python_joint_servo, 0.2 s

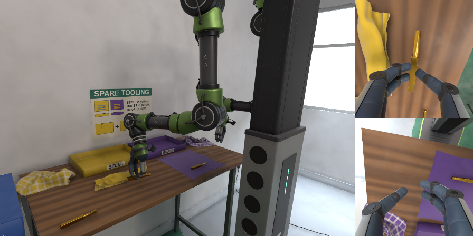R joints -10 -27 116 -40 -86 -93, 304 -251 963, 0 0 -100, -26 97 0, 25, tips 0 -21 145, 12 20 146, -12 20 147. L joints 20 -13 97 -15 -113 -21, 309 334 903, 12 7 -99, -99 2 -12, 7, tips 0 11 144, 12 -13 146, -12 -14 146. Torso joints 839. Base. Camera -430 777 1344, 73 -66 -21, -66 -75 4
right.servo_j([-0.182, -0.464, 2.022, -0.694, -1.506, -1.623])
right.gripper.move(0.025)
right.move_thumb(0.000, -0.021, 0.145)
right.move_index(0.012, 0.020, 0.146)
right.move_middle(-0.012, 0.020, 0.147)
left.servo_j([0.342, -0.229, 1.692, -0.271, -1.979, -0.374])
left.gripper.move(0.007)
left.move_thumb(0.000, 0.011, 0.144)
left.move_index(0.012, -0.013, 0.146)
left.move_middle(-0.012, -0.014, 0.146)
torso.move(0.839)
base.move(0.000, 0.000, 0.000)

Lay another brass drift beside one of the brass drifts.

left.servo_j([0.159, -0.286, 1.742, -0.125, -1.986, -0.180])
left.gripper.move(0.000)
left.move_thumb(0.000, -0.011, 0.133)
left.move_index(0.012, 0.009, 0.136)
left.move_middle(-0.012, 0.005, 0.137)
